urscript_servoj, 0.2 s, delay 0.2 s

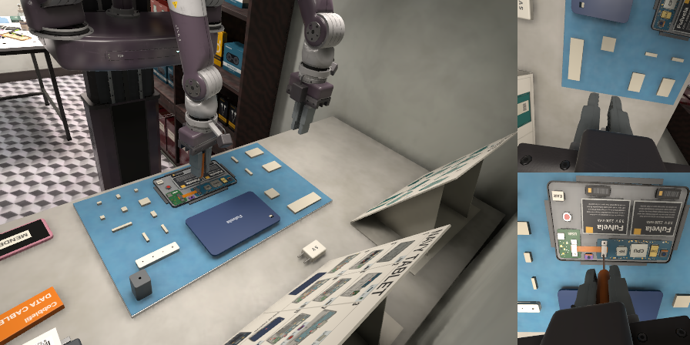R joints -26 41 32 90 2 15 -168, 408 -17 97, 0 1 -100, -21 98 1, 16. L joints 0 28 36 73 -1 42 -90, 514 201 216, 0 0 -100, -100 1 0, 14. Torso joints 870. Base. Camera 932 -361 578, -55 58 -60, 64 75 14
servoj([-0.4464, 0.7241, 0.5620, 1.5743, 0.0388, 0.2698, -2.9406]) # right
rq_move(211) # right
servoj([0.0052, 0.4963, 0.6288, 1.2694, -0.0142, 0.7376, -1.5761]) # left
rq_move(217) # left
set_torso([0.870])
set_base([0.000, 0.000, 0.0000])

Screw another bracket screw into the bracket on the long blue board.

servoj([-0.4471, 0.7181, 0.5613, 1.5788, 0.0385, 0.2739, -2.9395]) # right
rq_move(231) # right
set_base([0.000, 0.000, 0.0001])
